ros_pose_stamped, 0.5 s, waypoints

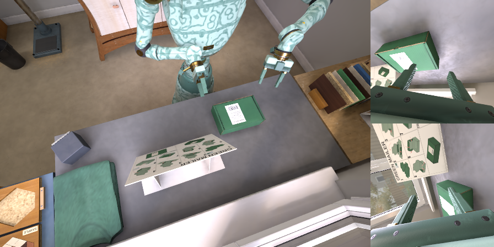R 390 -100 153, 94 0 -34, -34 0 -94, 70. L 437 220 185, 44 -25 -86, 50 87 0, 70. Base. Camera 801 -311 872, -36 10 -93, 26 96 0
right_pose: {position: {x: 0.3897, y: -0.1000, z: 0.1529}, orientation: {x: -0.580, y: 0.578, z: -0.405, w: 0.407}}
right_gripper: {position: 0.0700}
left_pose: {position: {x: 0.4373, y: 0.2196, z: 0.1850}, orientation: {x: 0.248, y: 0.933, z: -0.067, w: 0.252}}
left_gripper: {position: 0.0699}
base: {forward: 0.0000, left: 0.0000, turn_left: 0.000}

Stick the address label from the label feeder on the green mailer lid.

finished: true
